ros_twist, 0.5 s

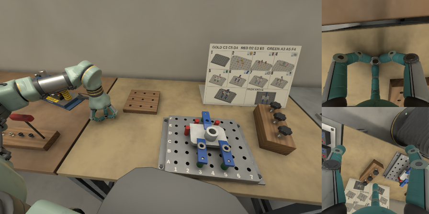R 342 -428 256, 0 0 -100, 0 100 0, 142, tips 0 -82 147, 71 41 147, -71 41 147. L 449 391 -2, 0 0 -100, 82 57 0, 20, tips 0 19 131, 16 -9 131, -15 -9 131. Base. Head 15 43. Camera 104 21 471, 70 19 -68, 26 -97 0

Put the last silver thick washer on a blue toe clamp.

right_twist: {linear: {x: 0.000, y: 0.002, z: 0.001}, angular: {x: 0.00, y: 0.00, z: 0.00}}
right_gripper: {position: 0.142}
right_thumb: {thumb_x: 0.000, thumb_y: 0.000, thumb_z: 0.000}
right_index: {index_x: 0.000, index_y: 0.000, index_z: 0.000}
right_middle: {middle_x: 0.000, middle_y: 0.000, middle_z: 0.000}
left_twist: {linear: {x: 0.005, y: -0.072, z: 0.080}, angular: {x: 0.00, y: 0.00, z: -0.05}}
left_gripper: {position: 0.006}
left_thumb: {thumb_x: 0.000, thumb_y: 0.000, thumb_z: 0.000}
left_index: {index_x: 0.000, index_y: 0.000, index_z: 0.000}
left_middle: {middle_x: 0.000, middle_y: 0.000, middle_z: 0.000}
cmd_vel: {linear: {x: 0.000, y: 0.000}, angular: {z: 0.000}}
head: {pan: 0.00, tilt: 0.00}
